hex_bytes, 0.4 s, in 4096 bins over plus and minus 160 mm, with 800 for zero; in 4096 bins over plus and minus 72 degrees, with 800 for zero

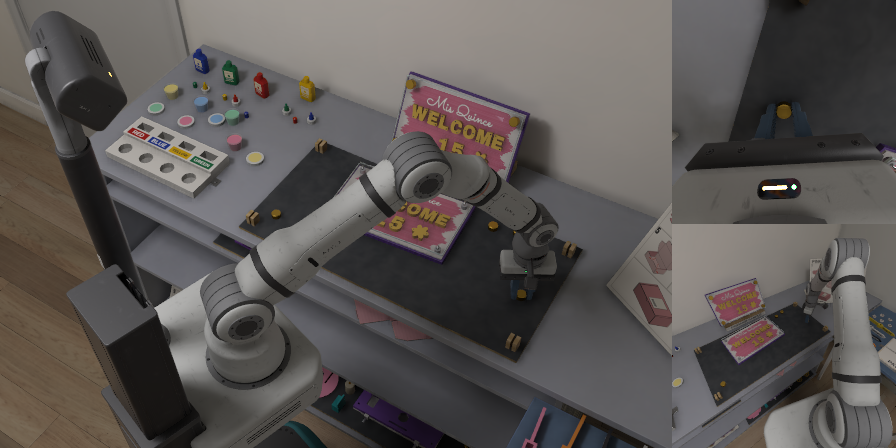R 340 1461 1092, 0 100 0, -100 0 6, 22. Base. Camera 1487, -3 74 67, 100 5 0

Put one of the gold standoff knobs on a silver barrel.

71E9645C98057F9633E27800800800
